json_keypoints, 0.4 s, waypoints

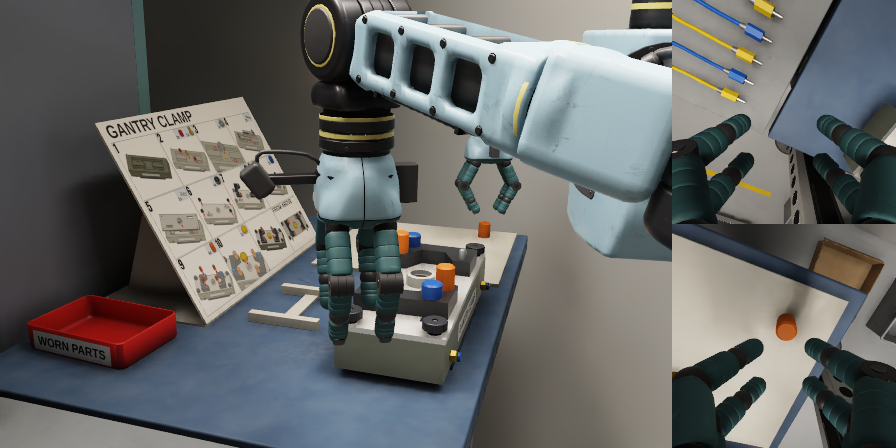R 223 -425 67, -2 8 -100, -97 -23 0, 32, tips 19 -24 131, 19 24 131, -19 24 131, -19 -24 131. L 327 317 149, 0 0 -100, 34 -94 0, 52, tips 18 34 131, 19 -34 131, -19 -34 131, -19 34 131. Base. Camera 225 847 370, 21 -94 -26, -98 -22 0
{"right": {"points": [225.2, -434.5, 186.5, 248.2, -419.1, 66.8, 197.6, -431.2, 66.9], "thumb": [18.8, -23.9, 130.7], "index": [18.6, 24.4, 131.3], "middle": [-18.6, 23.9, 131.3], "ring": [-18.6, -23.9, 131.0]}, "left": {"points": [326.5, 316.8, 268.7, 338.9, 282.7, 148.8, 314.6, 350.5, 148.7], "thumb": [18.4, 33.9, 131.1], "index": [18.6, -34.3, 131.0], "middle": [-18.6, -34.2, 131.1], "ring": [-18.6, 33.8, 130.8]}, "base": [0.0, 0.0, 0.000]}

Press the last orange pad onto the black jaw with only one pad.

{"right": {"points": [224.8, -435.6, 180.4, 247.3, -420.8, 60.6, 196.6, -433.0, 60.9], "thumb": [18.8, -24.4, 130.7], "index": [18.6, 24.8, 131.1], "middle": [-18.6, 23.8, 131.4], "ring": [-18.6, -24.2, 131.0]}, "left": {"points": [327.0, 317.3, 268.3, 339.7, 283.0, 148.5, 315.3, 351.0, 148.2], "thumb": [18.4, 34.1, 131.1], "index": [18.6, -34.1, 131.0], "middle": [-18.6, -35.1, 131.0], "ring": [-18.6, 34.8, 130.8]}, "base": [-0.4, 0.1, 0.000]}
